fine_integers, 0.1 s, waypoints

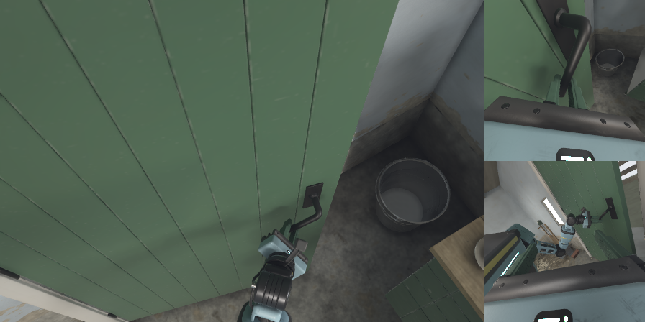R 438 -78 1191, -7 99 -7, 94 4 -34, 110. L 581 374 960, 84 -2 -54, -34 -80 -50, 16. Camera 238 339 2143, 38 15 -91, 26 -96 -5
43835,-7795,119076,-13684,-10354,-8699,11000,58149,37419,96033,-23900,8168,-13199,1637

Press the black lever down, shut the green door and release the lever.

43924,-7897,119034,-13677,-10344,-8698,11000,58352,36625,95634,-24304,7981,-13304,43
